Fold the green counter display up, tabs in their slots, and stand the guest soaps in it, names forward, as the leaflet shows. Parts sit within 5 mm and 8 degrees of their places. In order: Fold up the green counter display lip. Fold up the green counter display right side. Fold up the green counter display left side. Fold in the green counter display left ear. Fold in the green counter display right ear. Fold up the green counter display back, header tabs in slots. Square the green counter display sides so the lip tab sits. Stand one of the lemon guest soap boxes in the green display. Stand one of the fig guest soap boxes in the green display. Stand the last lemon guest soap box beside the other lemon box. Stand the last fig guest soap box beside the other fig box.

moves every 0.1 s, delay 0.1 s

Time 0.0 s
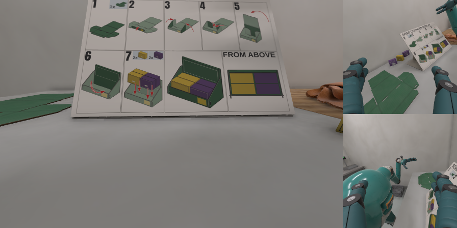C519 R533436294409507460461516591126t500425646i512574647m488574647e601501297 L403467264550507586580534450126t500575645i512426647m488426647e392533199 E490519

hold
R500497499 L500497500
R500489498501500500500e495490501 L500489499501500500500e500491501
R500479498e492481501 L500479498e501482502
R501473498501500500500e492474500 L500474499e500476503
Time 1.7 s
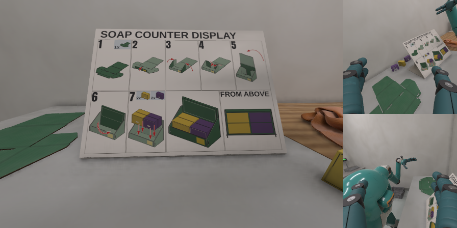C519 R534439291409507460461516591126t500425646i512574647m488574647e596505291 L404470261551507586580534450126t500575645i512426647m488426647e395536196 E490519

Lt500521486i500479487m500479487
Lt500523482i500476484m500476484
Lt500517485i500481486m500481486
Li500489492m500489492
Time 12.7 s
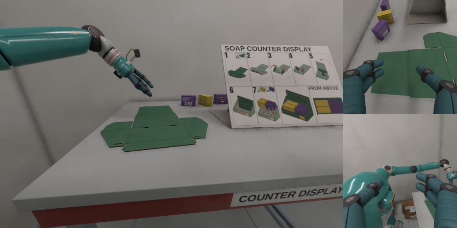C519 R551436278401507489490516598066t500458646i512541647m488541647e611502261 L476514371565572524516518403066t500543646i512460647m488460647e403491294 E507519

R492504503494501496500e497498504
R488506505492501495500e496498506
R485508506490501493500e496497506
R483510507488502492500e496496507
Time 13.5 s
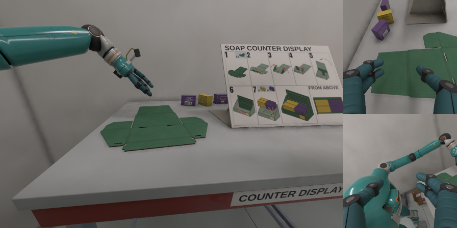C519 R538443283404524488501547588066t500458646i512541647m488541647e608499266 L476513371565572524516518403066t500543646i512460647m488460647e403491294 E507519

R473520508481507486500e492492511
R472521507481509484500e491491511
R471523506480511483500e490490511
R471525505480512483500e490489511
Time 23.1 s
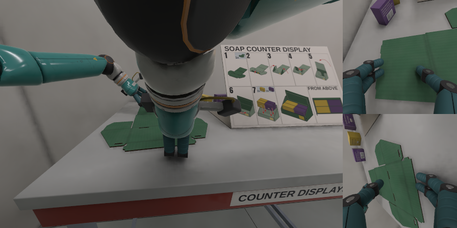C518 R503529311506568573494573432065t500458646i512541646m488540647e566462291 L475532384563574524512522403065t500542645i512460647m488460647e416494299 E507519

R499501508 L500516500t500508501
R499501508
R500501501m500501500
hold
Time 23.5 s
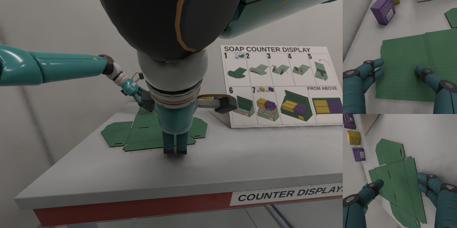C518 R503528312506569572494573432067t500458646i512541646m488543646e567461292 L474532384563574525512522403065t500542646i512460647m488460647e416494299 E507519

Rm500499500
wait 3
Lt500507500
R500501503
R501501504500498504500
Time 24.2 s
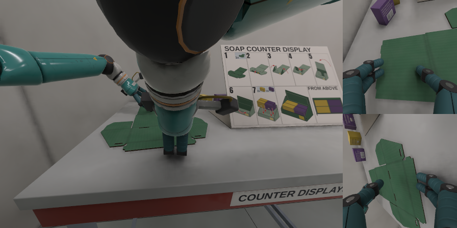C518 R503528311506568573494573432066t500458646i512541646m488541646e566462291 L475532384563574524512522403065t500542646i512460647m488460647e416494299 E507519

R503499505501495510500
R504498504501493515500
R504498504500493517500m500497500 Lt500507501
R504498504499492517500
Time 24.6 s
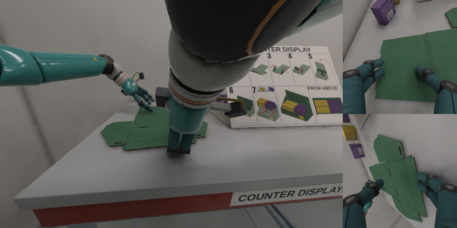C518 R504528312490567573487572432068t500458646i512541646m488544646e576463290 L475532384563574525512522403065t500542645i512460647m488460647e416494299 E507519

R503498505499491517500m500495500
R502499505499490515500 Lt500506501
R501499506499488513500m500494501
R500500506498485511500
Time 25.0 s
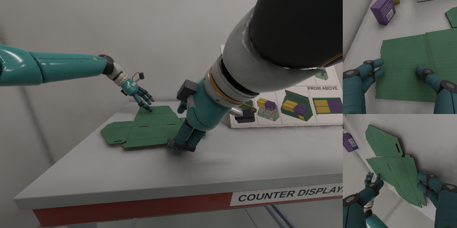C518 R505527314465563569481567429067t500458646i512543646m488541646e594466283 L475532384563574525512522403065t500542645i512460647m488460647e415495299 E507519

R499500506498483508500i500497501m500499500
R498499506499482505500m500502500
R497499505500482502500i500494501
R496499505500481501500i500493500
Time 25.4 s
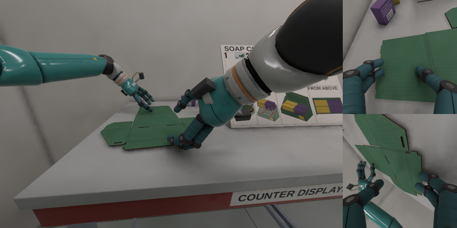C518 R504526315444561556493564424068t500458646i512546647m488540647e606465276 L475533384563574524512522403065t500542645i512460647m488460647e415495299 E507519

R496499505500481501500i500491500
R497498506501486501500
R498499505501493500500i500489500
Ri500488499
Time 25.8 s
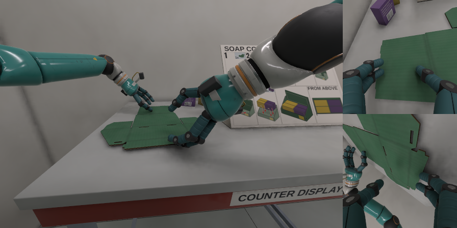C518 R502526315432560542511564424069t500458646i512547647m488541647e608458274 L475533384563574525512522403065t500541645i512460647m488460647e415495299 E507519

Ri500487499
Ri500486499
Ri500486499
Ri500485499
R498500505503500497500
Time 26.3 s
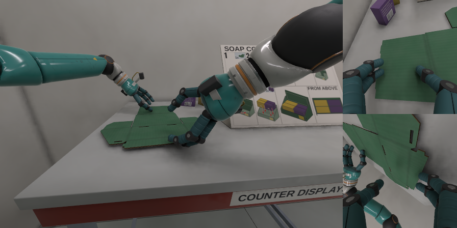C518 R502526314432561541512564424068t500458646i512545647m488541647e607457274 L475533384563574525512522403065t500541645i512460647m488460647e415495299 E507519

R496498503508501491500i500484499
R494497502511501486500 Lt500507502
R493497502512500484500i500483499
R493498503512500484500i500483498
